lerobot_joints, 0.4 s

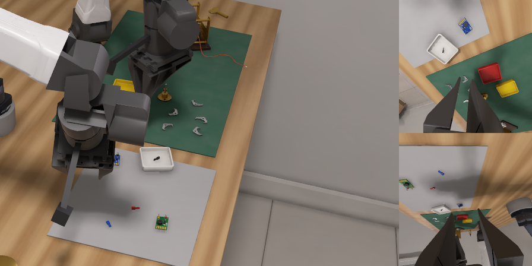R joints 16 -1 110 73 53 -96, 292 -162 106, -20 57 -80, -93 -36 -2, 42. L joints 41 9 94 79 97 102, 286 76 117, 5 11 -99, -87 49 0, 18. Camera 657 -902 813, -20 78 -59, 94 33 12
{"right_j1.pos": 16.3, "right_j2.pos": -0.9, "right_j3.pos": 110.0, "right_j4.pos": 73.5, "right_j5.pos": 53.0, "right_j6.pos": -95.7, "right_grip.pos": 56, "left_j1.pos": 40.6, "left_j2.pos": 9.4, "left_j3.pos": 93.7, "left_j4.pos": 78.5, "left_j5.pos": 96.8, "left_j6.pos": 101.6, "left_grip.pos": 24}

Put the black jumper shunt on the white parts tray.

{"right_j1.pos": 16.3, "right_j2.pos": -0.9, "right_j3.pos": 110.0, "right_j4.pos": 73.5, "right_j5.pos": 53.0, "right_j6.pos": -95.7, "right_grip.pos": 56, "left_j1.pos": 40.6, "left_j2.pos": 9.0, "left_j3.pos": 93.7, "left_j4.pos": 79.0, "left_j5.pos": 96.8, "left_j6.pos": 101.7, "left_grip.pos": 24}
